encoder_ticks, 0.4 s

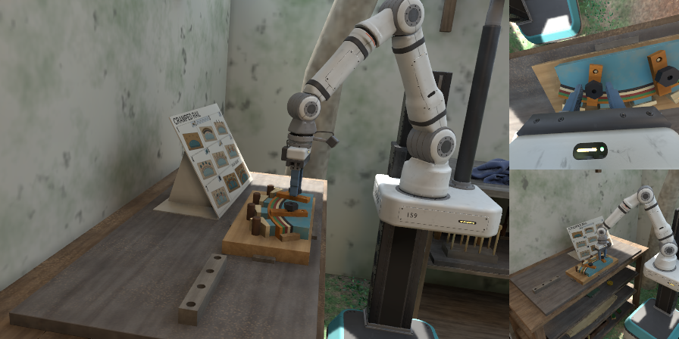R joints 56 23 115 0 41 -141, 322 -385 116, 0 0 -100, 100 -9 0, 43. Torso joints 469. Base. Camera 1470 -314 457, -96 -16 -25, -18 98 7
2683,2312,3361,2049,2518,448,43,469,0,0,2048

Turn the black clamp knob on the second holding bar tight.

2684,2312,3360,2049,2518,448,3,469,0,0,2048
